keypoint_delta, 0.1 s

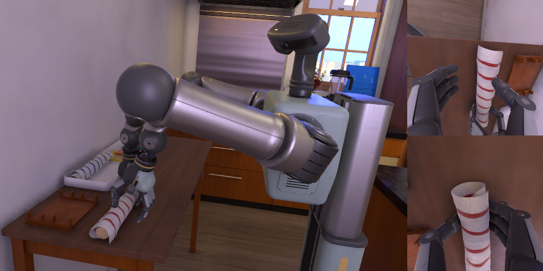R -221 522 964, 1 100 0, 99 -1 -12, 41, tips 0 -31 145, 23 28 147, 0 28 147, -23 28 147. L -185 457 776, -29 96 5, -94 -30 14, 63, tips 0 41 145, 23 -40 147, 0 -39 147, -23 -40 147. Base. Camera 545, 2 27 96, 100 -8 0

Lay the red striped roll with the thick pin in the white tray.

R500500500486499502514499498t500490500i500514500m500514500r500514500 L495507501484488502490501501t500501500i500500500m500498500r500499500 B500500500
